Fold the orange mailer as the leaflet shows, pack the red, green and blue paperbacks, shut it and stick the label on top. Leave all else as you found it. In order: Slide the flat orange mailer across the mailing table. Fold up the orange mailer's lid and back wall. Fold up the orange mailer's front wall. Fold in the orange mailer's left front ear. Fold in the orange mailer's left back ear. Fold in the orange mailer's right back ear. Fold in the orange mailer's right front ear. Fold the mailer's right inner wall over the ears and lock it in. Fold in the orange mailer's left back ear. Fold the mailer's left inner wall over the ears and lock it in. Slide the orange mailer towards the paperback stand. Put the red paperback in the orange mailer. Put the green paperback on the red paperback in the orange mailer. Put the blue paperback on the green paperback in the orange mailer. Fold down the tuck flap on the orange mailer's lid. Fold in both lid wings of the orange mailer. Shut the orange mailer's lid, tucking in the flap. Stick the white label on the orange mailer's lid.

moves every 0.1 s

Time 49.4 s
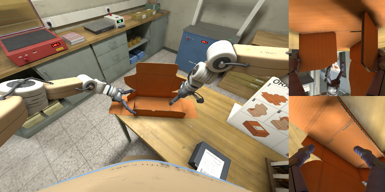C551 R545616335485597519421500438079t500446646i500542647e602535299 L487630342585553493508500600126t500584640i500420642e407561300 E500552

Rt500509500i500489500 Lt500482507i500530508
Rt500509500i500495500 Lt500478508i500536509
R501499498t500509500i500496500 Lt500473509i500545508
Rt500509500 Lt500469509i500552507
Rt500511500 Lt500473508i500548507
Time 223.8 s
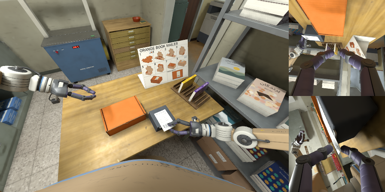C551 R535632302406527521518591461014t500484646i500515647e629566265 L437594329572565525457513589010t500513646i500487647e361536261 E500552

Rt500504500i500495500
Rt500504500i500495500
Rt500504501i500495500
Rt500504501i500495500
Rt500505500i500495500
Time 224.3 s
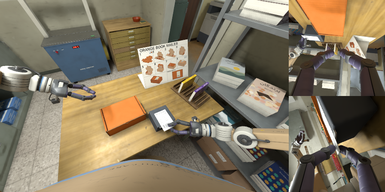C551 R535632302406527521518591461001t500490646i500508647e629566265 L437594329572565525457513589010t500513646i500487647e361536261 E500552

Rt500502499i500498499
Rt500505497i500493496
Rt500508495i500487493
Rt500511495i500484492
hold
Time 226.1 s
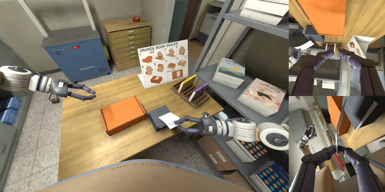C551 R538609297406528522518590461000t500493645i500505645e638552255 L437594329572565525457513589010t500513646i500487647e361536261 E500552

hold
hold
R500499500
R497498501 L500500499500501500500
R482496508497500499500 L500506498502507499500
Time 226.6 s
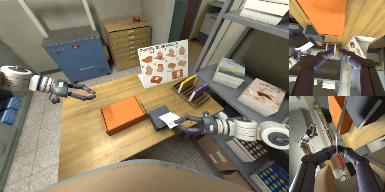C551 R537608297406528521518590461000t500493645i500505645e638551255 L437594329573564524458513590010t500513646i500487647e361536262 E500552

R466494515494500497500 L501513497503514498500
R458493520493499496500 L501517498504517498500
R457493521493499496500 L501517498504517498500
R458493520493500496500e471502544 L501516497504517498500
R459493518493500496500 L501516497504517498500
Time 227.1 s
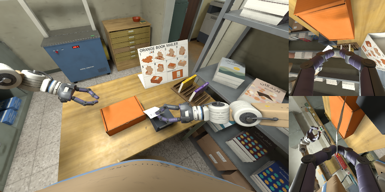C551 R514605308408536516524583449000t500493645i500505646e627554275 L437603327580560505489508599010t500513646i500487647e365538270 E500552

R459493518493500496500 L502516497504517498500
R458493519492500496500 L502517497504518498500
R460493520493500497500 L502517498504517498500
R458492520493500497500 L502515498504516498500
R458493519493500496500 L502508498503510499500
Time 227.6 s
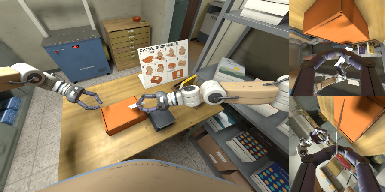C551 R491603319410544509530573438000t500493645i500505646e607553294 L438613326581557484520501598010t500513646i500487647e375541283 E500552

R460493518493500496500 L501501498
R458492518493500496500e451489522
R462493517494500496500e453489517
R477495511496500498500e470494509
hold
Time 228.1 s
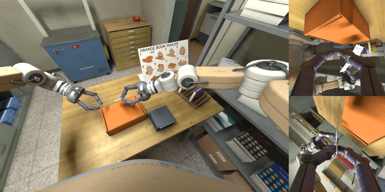C551 R474600327413549503534564431000t500493645i500505646e585549304 L438613326580557483521500598010t500513646i500487647e377541284 E500552

hold
hold
hold
hold
R498511503
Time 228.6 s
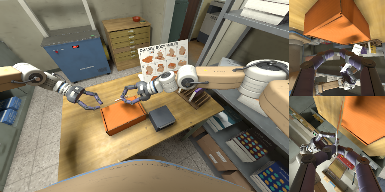C551 R474601328413549503534564431000t500493645i500505646e585549304 L438613326580557483521500598010t500513646i500487647e376541284 E500552

R497523505500499500500 L503500500
R500526499 L512504506
R505523491 L520507512
R509522485501500500500 L524509514
R511522482 L525509514500499500500
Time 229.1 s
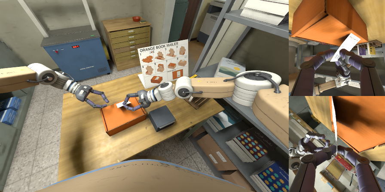C551 R475614325413549502535564432000t500493645i500505646e584557302 L446617331580557483521500598010t500513646i500487647e382544289 E500552

R509523483 L524510514
R506523486 L524510514
R505515492 L525510508
R503504497 L527511501
L529511498
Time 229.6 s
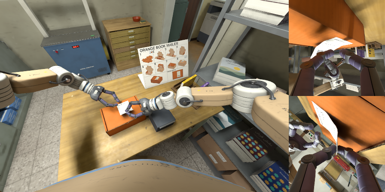C551 R477623320413549502535564432000t500493645i500505646e586563300 L460623336580557483520500598010t500513646i500487647e392550296 E500552

L527511498
L517513498
L506514498
R501499499 L501509498
L500506498t500501500
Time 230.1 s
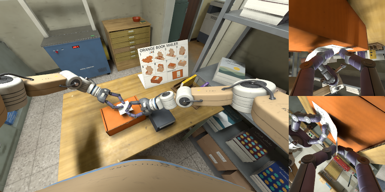C551 R477623321413549503535565432000t500493645i500505646e585563300 L466628337581556484520499598009t500512646i500486647e397555298 E500552

Li500501500
Lt500502501
Rt500509496i500488494 Lt500503501
Rt500503499i500496498
R501498499t500499500i500501500 Lt500503502
Rt500497500i500503500 Lt500504502i500501500
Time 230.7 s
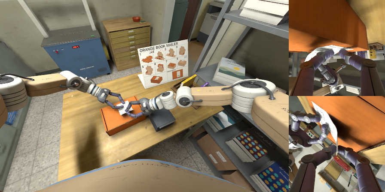C551 R477623321413549503535564432000t500492646i500506646e585563300 L466628337581556484520499598009t500512645i500487647e397555298 E500552

Rt500495500i500505500
Rt500492500i500509500
Rt500495500i500510500 Lt500505502
Ri500509501
Lt500505503i500502500
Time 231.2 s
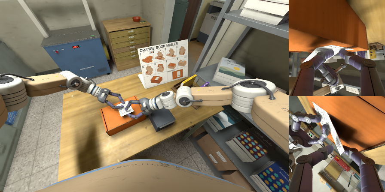C551 R477623321413549503534565432013t500485646i500515646e585563300 L466628337581556484520499598009t500512645i500487647e397555298 E500552

Ri500505501 Lt500506503
Ri500503501
Rt500499501
Lt500507503
Ri500501500
R501498497i500500501 Lt500508503
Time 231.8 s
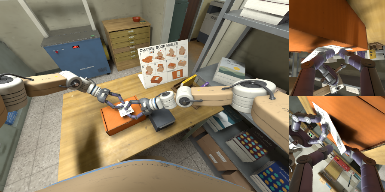C551 R477623321413549503534565432017t500484646i500518647e585563300 L466628337581556484520499598007t500512646i500488647e397555298 E500552

R502498496i500499500 Li500499500
R503498494
R503498492 Lt500509503
R504498491i500501500
R504498489
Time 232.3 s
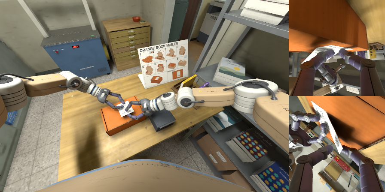C551 R478623319413549503534565432013t500484646i500514647e587563299 L466628336581556484520499598008t500512646i500488647e397555297 E500552

R505498489
R505499493i500501500 L499505497499499502500t500509503
R503500495i500499500 Lt500508503
R503500495
R504499493
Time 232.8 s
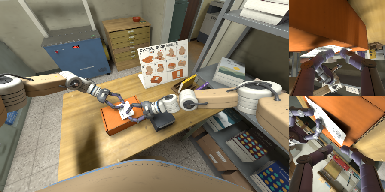C551 R479623316413549502535564432015t500484646i500515647e589563299 L466628337581556484520499598010t500514646i500487647e396555298 E500552

R506498489
R507497486 Lt500507503
R505497490
hold
Lt500507502
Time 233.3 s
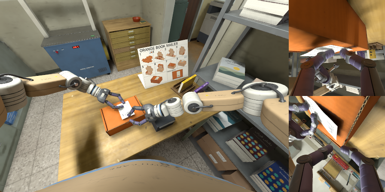C551 R482622311413549503534564432014t500484646i500515647e593563298 L466628337581556484520499598010t500514646i500487647e396555298 E500552

hold
R502497499t500495500i500505500 L500504498
R514485500t500487500i500513500 L499498498
R527473502 L500492496499499502500
R538472508e532473494 L506492487500493501500
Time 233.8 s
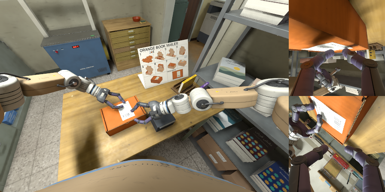C551 R490615312413549503534564432036t500472647i500525647e599559296 L466627335581557486518500598016t500520648i500487647e395554296 E500552

R543476514 L512495475500487501500t500497499
R544478516 L513497470500484500500t500494498
R542480516 L512498471500485500500t500494498e475508476
R525488510 L507505483500491499500e490506488
R510495505 L503512494
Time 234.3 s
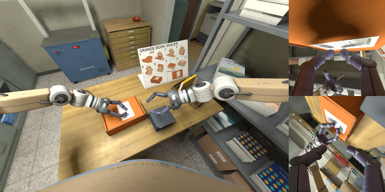C551 R508606320413549503534565432040t500471647i500528647e614548291 L471628325582557504495500600011t500514646i500487647e380558285 E500552

L500509500t500499500
L499503498500500501500
L499497497
L502491497499499501500t500502501
L514491498500492500500
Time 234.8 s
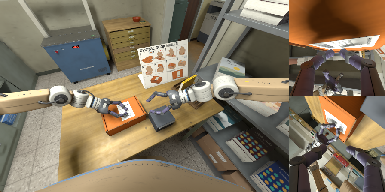C551 R508606320413549502535564432040t500471647i500528647e614548290 L473627325582557506493500600010t500514646i500487647e380558285 E500552

L524496497500487500500
L518505497500490500500t500499500
L507511498t500499500
L501508499
L499503498t500501500
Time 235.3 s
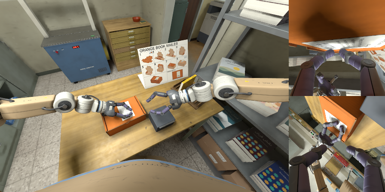C551 R508606320413549503535564432040t500471647i500528647e614548290 L479629325581557516481499598008t500512646i500487647e381562284 E500552

L499497498
L498491500
L492489513t500501500
L486494525
L484497532
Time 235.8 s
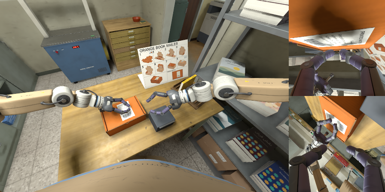C551 R508606320413549502535564432040t500471647i500528647e614548290 L474626332580557515481500598010t500514646i500487647e381560285 E500552

L484498531
L490505519t500499500
L497511506
L499509499
L500503497t500501501
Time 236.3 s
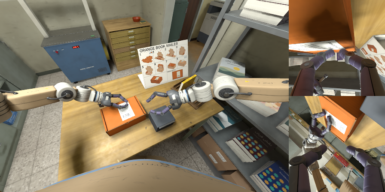C551 R508606320413549503535565432040t500471647i500528647e614548290 L471628340581557516482499598009t500512645i500487647e385560288 E500552

L500497497
R500499499 L498491496
L490490492t500501500
L479494488
L475498485t500500499
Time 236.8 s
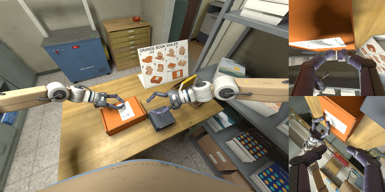C551 R508606319413549502534564432040t500471647i500528647e614548290 L465626336580558516481500598010t500514646i500487647e380558284 E500552

L476500486
L486506491t500499500
L495512497
L501509499
L501503498t500501501
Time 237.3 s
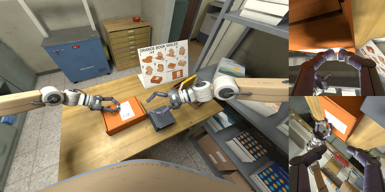C551 R508606320413549502535564432040t500471647i500528647e614548290 L460628334581557516481499598008t500512645i500487647e377558281 E500552

L501497497t500502501
L502491495t500502501
L508490485e496493499
L514495472e494498494
L518498466e494503491
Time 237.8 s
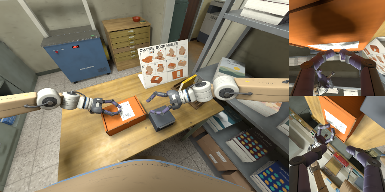C551 R508606319413549502535564432040t500471647i500528647e614548290 L464626325580558515481500598010t500514646i500487647e374556278 E500552

L517501467e496504493
L510507479e500507497
L504512493
L501508499
L500502498
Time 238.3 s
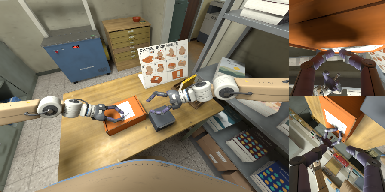C551 R508606320413549502535564432040t500471647i500528647e614548290 L467629319581557516481499598009t500513645i500487647e373559277 E500552

L500492498
L498481497t500507501i500494500
L488473493t500518500i500482500
L477473487500499500500t500524500i500475500
L473473484i500480500
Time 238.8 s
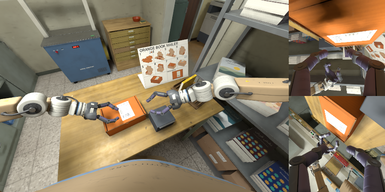C551 R508606319413549502535564432040t500471647i500528647e614548290 L461618315580558517480500598047t500533646i500470647e368553271 E500552

L473474484
L472474484
L475476485
L485485490499500500500
hold
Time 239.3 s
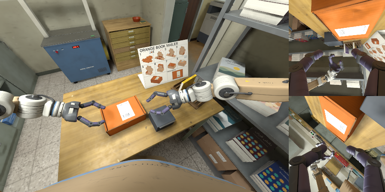C551 R508606320413549502535564432040t500471647i500528647e614548291 L449608309580558517480500598060t500539646i500463647e360545256 E500552

hold
hold
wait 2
L502498499
R501499498
hold
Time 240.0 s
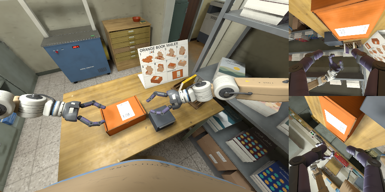C551 R508606319413549502535564432040t500471647i500528647e614548290 L449608309580558516480500598060t500539646i500462647e360545257 E500552

hold
R501498499
hold
hold
R501499499
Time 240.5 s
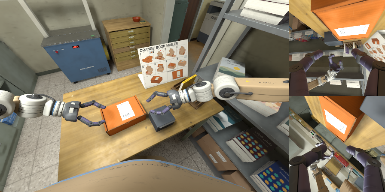C551 R508606319413549502535564432040t500471647i500528647e614548290 L449608309580558516480500598060t500539646i500462647e360545257 E500552

hold
hold
hold
hold
hold
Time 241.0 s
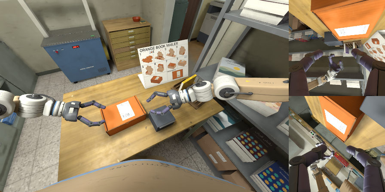C551 R508606319413549502535564432040t500471647i500528647e614548290 L449608309580558516480500598060t500539646i500462647e360545257 E500552

done
